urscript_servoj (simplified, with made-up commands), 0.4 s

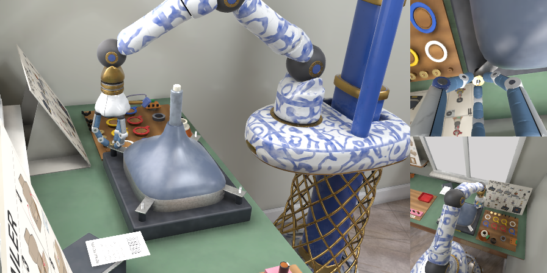R joints -1 48 -11 79 11 54 -64, 610 -60 83, 0 0 -100, 64 77 0, 21, tips 0 -19 146, 16 9 146, -16 8 147. Torso joints 496. Base. Camera 868 1086 711, -38 -81 -46, -92 39 8
servoj([-0.0156, 0.8393, -0.1999, 1.3806, 0.1839, 0.9435, -1.1103])
rq_move(218)
set_thumb([0.000, -0.019, 0.146])
set_index([0.016, 0.009, 0.146])
set_middle([-0.016, 0.008, 0.147])
set_torso([0.496])
set_base([0.000, 0.000, 0.0000])

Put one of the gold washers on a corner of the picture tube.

servoj([-0.0263, 0.8396, -0.2171, 1.3790, 0.1988, 0.9479, -1.1226])
rq_move(202)
set_thumb([0.000, -0.024, 0.147])
set_index([0.020, 0.011, 0.147])
set_middle([-0.021, 0.012, 0.147])
